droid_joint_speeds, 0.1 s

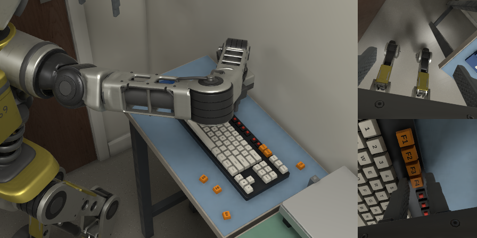R joints -34 103 16 103 -83 70 -44, 371 -450 38, -1 -1 -100, 88 -47 0, 24. L joints 102 13 -82 92 103 -101 80, 404 -3 206, 0 0 -100, 0 -100 0, 110. Torso joints 388. Base. Camera -493 -780 1025, 58 33 -75, 50 -87 0

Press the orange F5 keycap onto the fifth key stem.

[-0.38, 0.52, 0.31, -0.11, 0.41, -0.21, -0.17, 0.78, -0.01, 0.00, 0.00, -0.01, 0.00, 0.00, -0.02, 0.00, 0.001, 0.000, 0.000, 0.00]
